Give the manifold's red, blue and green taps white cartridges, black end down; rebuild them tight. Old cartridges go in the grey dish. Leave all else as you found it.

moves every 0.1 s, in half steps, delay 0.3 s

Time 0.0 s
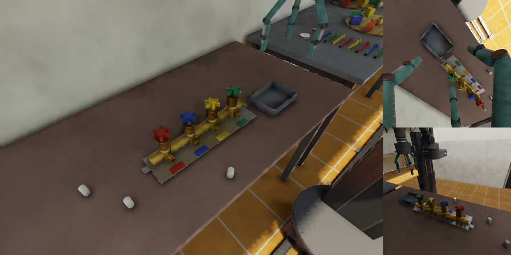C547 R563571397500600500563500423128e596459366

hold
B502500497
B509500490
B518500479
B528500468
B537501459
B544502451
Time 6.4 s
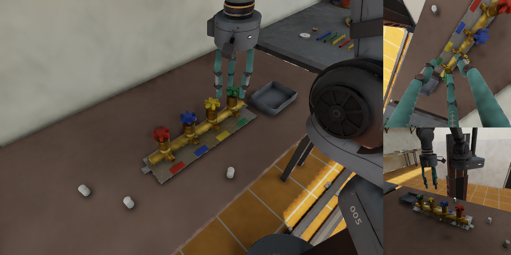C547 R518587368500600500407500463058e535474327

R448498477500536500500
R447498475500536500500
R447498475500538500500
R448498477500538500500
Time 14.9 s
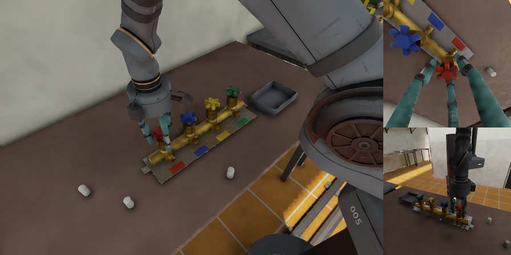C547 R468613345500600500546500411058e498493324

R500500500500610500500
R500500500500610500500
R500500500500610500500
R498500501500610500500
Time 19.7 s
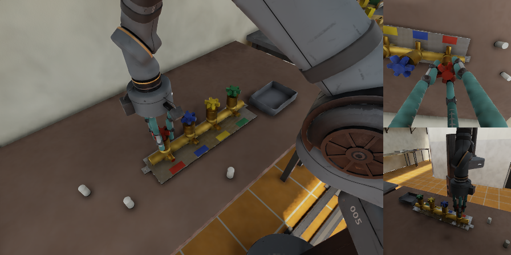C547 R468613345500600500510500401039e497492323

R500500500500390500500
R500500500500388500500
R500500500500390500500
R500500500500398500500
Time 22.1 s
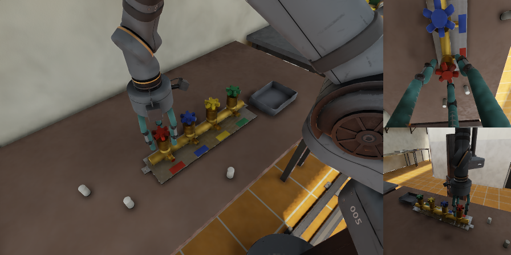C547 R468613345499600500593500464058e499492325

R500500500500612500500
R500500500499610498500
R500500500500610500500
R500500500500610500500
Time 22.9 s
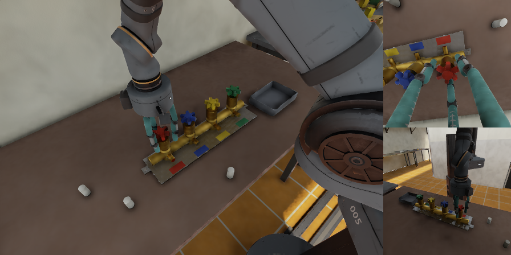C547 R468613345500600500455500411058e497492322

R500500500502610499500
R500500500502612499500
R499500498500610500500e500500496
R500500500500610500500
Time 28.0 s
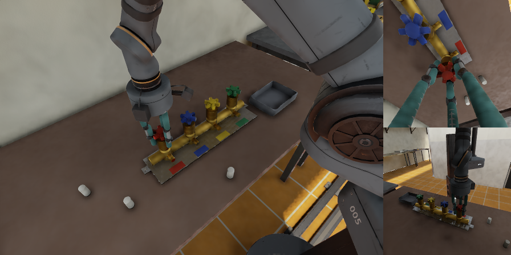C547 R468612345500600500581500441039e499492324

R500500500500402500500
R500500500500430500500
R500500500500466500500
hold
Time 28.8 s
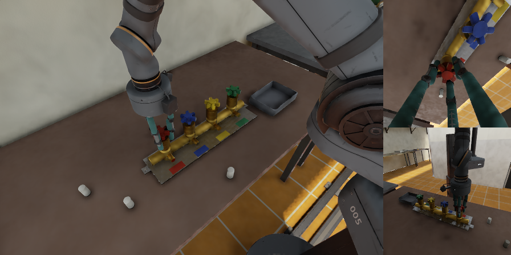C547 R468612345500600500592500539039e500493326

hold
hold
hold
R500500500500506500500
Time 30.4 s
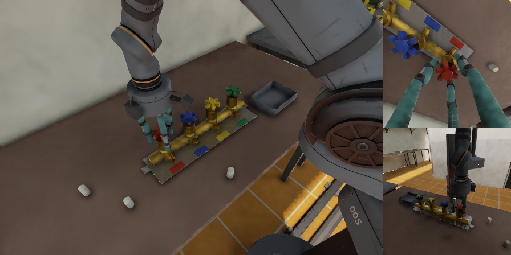C547 R468612345500600500536500407058e498492324

R500500500500610500500
R500500500500612500500
R500500500500610500500
R500500500500610500500
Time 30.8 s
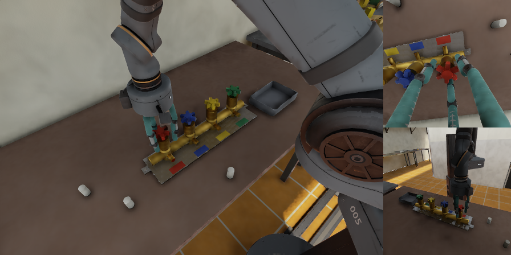C547 R468612345500600500455499411058e497492322

R500500500500610500500
R499500498500610500500
R499500498500610500500
R500500500502610499500
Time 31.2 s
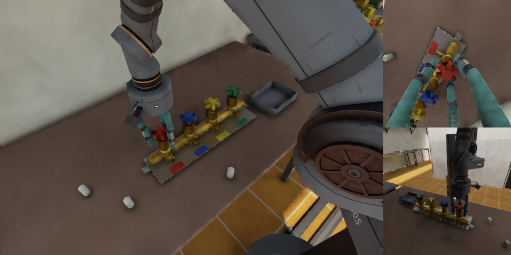C547 R468612345499600500404499473058e497493321

R501500502502612499500
R500500500500610500500
R500500500500610500500
R500500500500610500500
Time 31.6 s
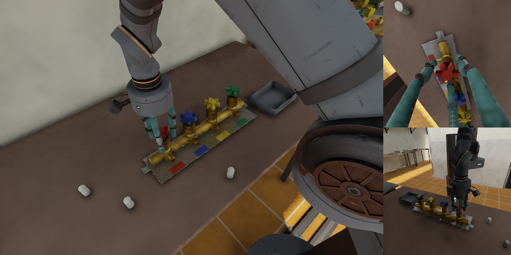C547 R468612345500600500415500553058e496494318

R500500500500600500500
R500498500500586500500e499502498
R500500500500552500500
R500500500
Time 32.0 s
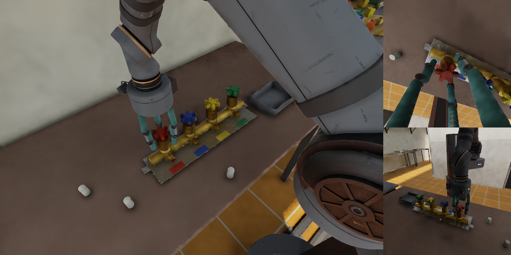C547 R468612345500600500481500598058e496495316

hold
hold
R500500500500500500460
R500500500500500500460
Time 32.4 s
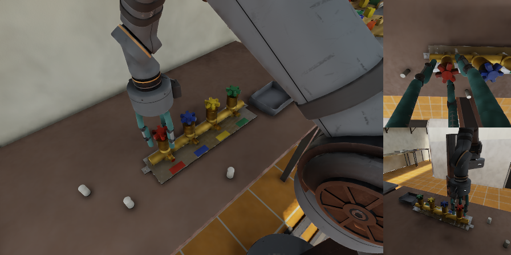C547 R468612345499600500513500599058e496495316

R500500500500500500460
R500500500500500500460
R500500500500500500460
R500500500500500500490
R500500500500500500490
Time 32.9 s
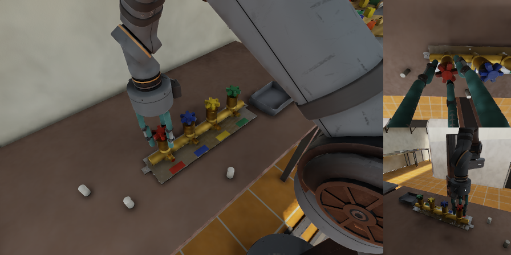C547 R468612345499600500513500599046e496495316

R500500500500500500490
R500500500500488500500
R500500500500466500500
R500500500500438500500
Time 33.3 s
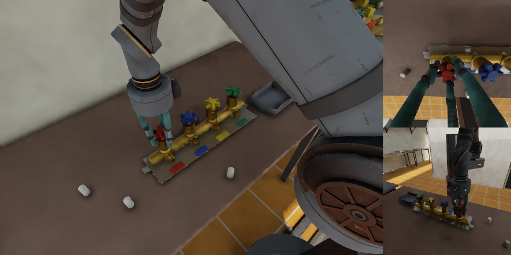C547 R468612345499600500513500599039e496495316

R500500500500412500500
R500500500500398500500
R500500500502394499500
R500500500502394499500
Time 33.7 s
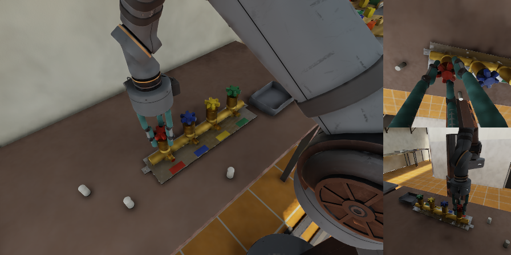C547 R468612345499600500487500599039e496494317

R500500500500392500500
R500500500500392500500
R500500500500392500500
R500500500500392500500
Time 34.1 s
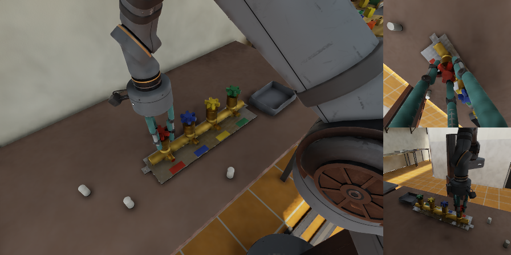C547 R468612345500600500421500561039e496493318

R500500500500392500500
R500500500500392500500
R500500500500392500500
R500500500500392500500
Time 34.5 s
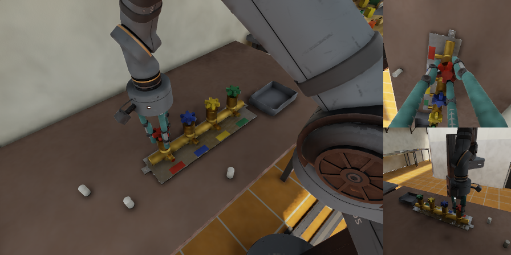C547 R468612345500600500401500485039e497493320

R500500500500392500500
R500500500500392500500
R500500500500392500500
R500498500500392500500
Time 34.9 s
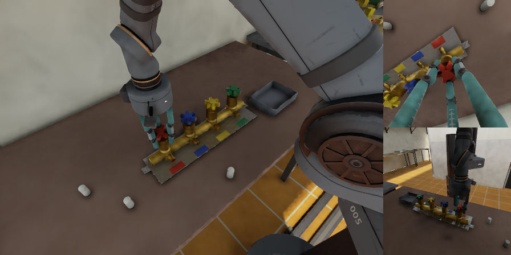C547 R468612345500600500443500418039e497492322

R500498500500392500500
R500496500500392500500
R500496500500392500500
R500496500500404500500
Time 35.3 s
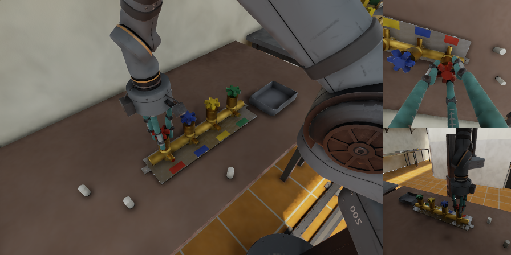C547 R468612345500600500521500402039e498492323

R500496500500426500500
R500498500500452500500
R500498500
R500498500500496500500
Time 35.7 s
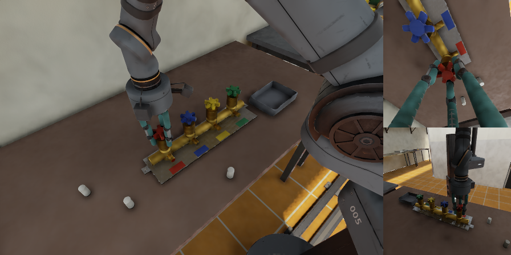C547 R468611345500600500583500445039e499492324

hold
hold
R500482500
R502460499
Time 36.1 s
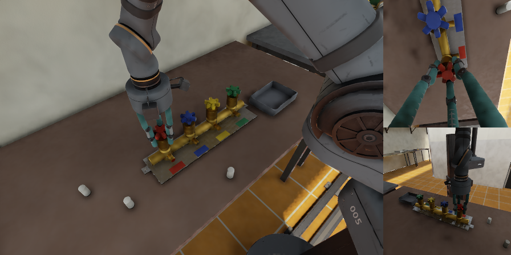C547 R468611345500600500593500464039e499492324

R504442498
R509438491
R525468467
R543508444
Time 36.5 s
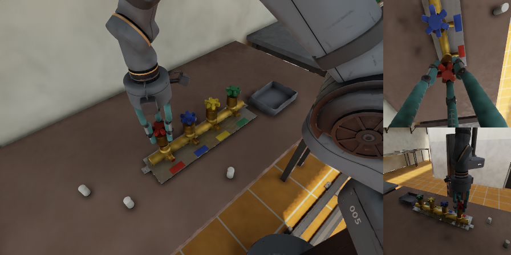C547 R468606344500600500593500464039e501489323

R551538432
R553554428
R549572437
R539582450
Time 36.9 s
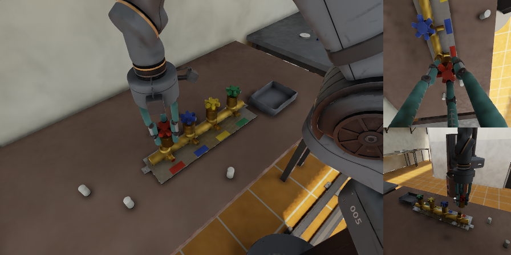C547 R475602336499600500593501464039e506482318

R524584470
R509576485
R503552497
R502526499
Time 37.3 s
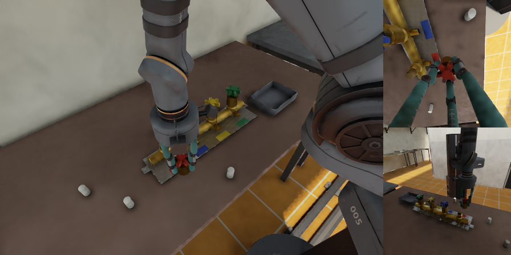C547 R484618324500600500593500464039e500486316

R502508499
hold
hold
hold
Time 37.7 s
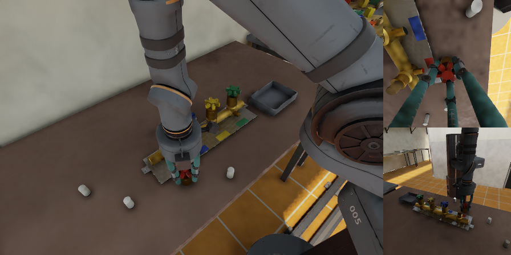C547 R485628323500600500593500464039e492496319

R500502500500500500519
hold
hold
hold
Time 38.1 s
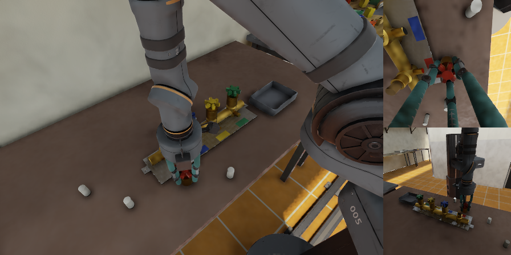C547 R485628323500600500593500464039e492496319

hold
hold
R498488501
R498466501
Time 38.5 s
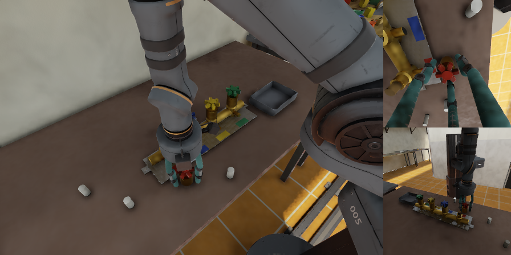C547 R485629323500600500593500464058e492496320

R501442502
R499422503
R487422519
R466438546
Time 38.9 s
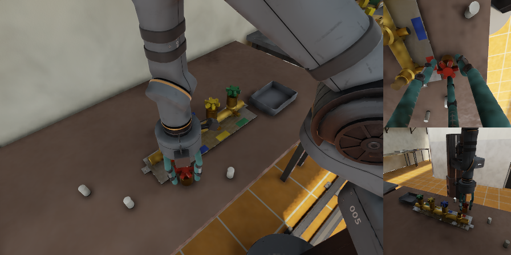C547 R485624323500600500593500464058e494493318

R448458569
R438476582
R444496575
R454518560
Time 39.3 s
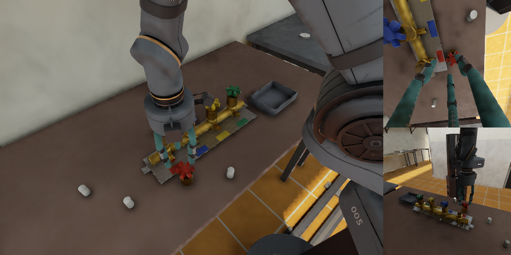C547 R480608329500600500593500464058e504483315

R471534537
R486540517
R497532503
R500514500
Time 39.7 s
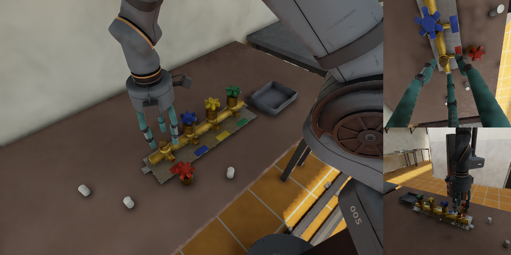C547 R469609343501600499593499464058e501489323

hold
R500500500
hold
R500500500500500500460
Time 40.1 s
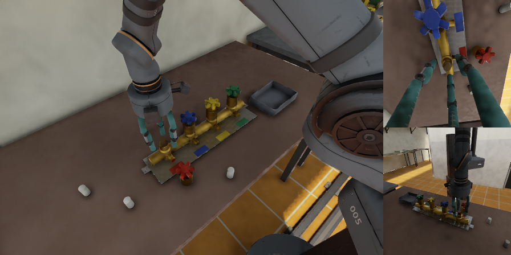C547 R468614345500600500593500464058e498494326

R500500500500500500460
R500500500500500500460
R500500500500500500460
R500500500500500500460
R500500500500500500464
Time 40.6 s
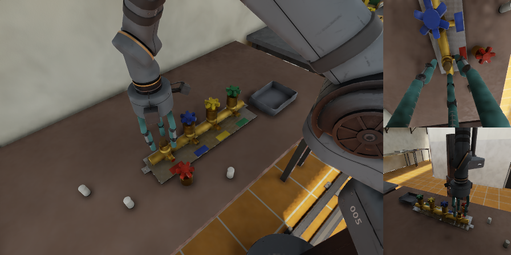C547 R468614345500600500593500464052e498494325

hold
hold
hold
hold
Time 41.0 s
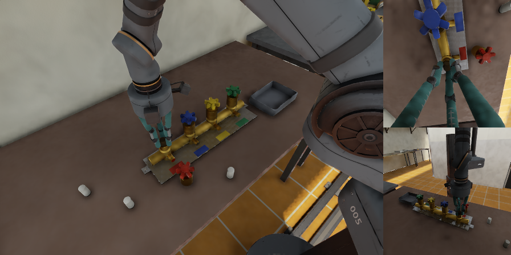C547 R468614345500600500593500464019e498494325

hold
hold
R500486500
R500470500
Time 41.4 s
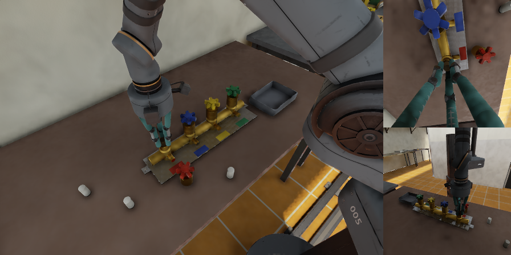C547 R468614345500600500593500464018e498494325

R500454500
R503438501
R509404505503502501500
R520394511502504499500
R543422523499506498500
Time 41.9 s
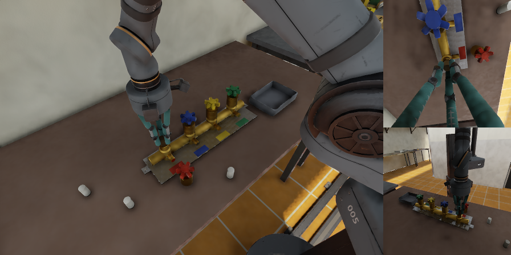C547 R468611345501600499593499464018e500492324

R565450537
R585468550497506499500
R594482554497506499500
R597494556499506498500
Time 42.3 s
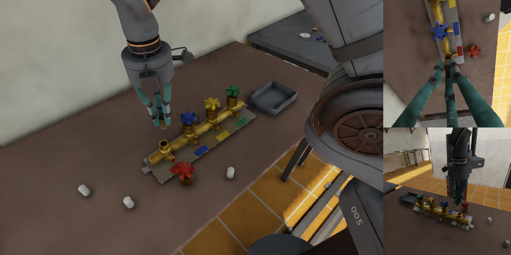C547 R472592347499600501592501461018e510481321

R595500556499506498500
R595500556499506498500
R595500556501506497500
R595500556502506499500
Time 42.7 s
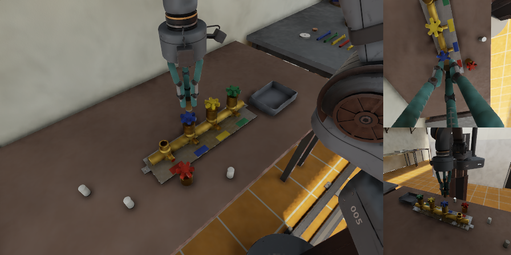C547 R491587359499600500591501458018e524477326

R593500557500506500500
R596500558499506498500
R596500558501506497500
R595500556502504499500
